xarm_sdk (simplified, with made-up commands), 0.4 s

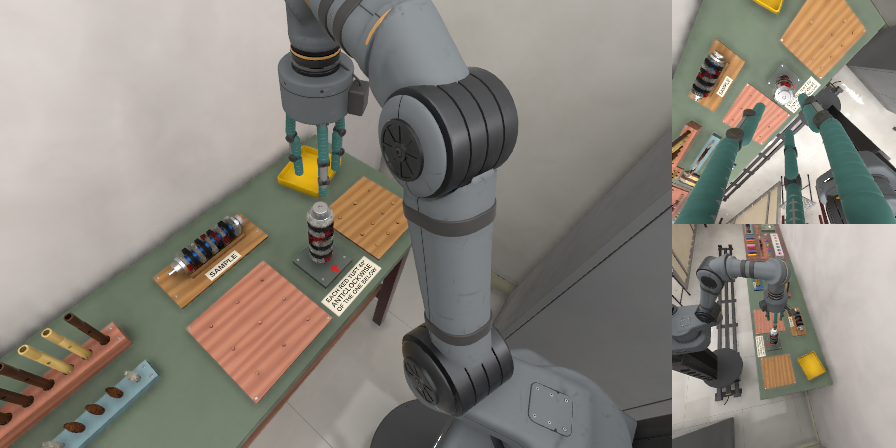R 548 -81 294, 0 0 -100, -14 -99 0, 61. Base. Camera 252 240 726, 37 -47 -80, -77 -64 2
arm.set_servo_cartesian([548.2, -81.2, 293.8, 179.7, 0.0, -8.2])
arm.set_gripper_position(402)
base.move(0.0, 0.0, 0.0)

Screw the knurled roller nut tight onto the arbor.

finish()
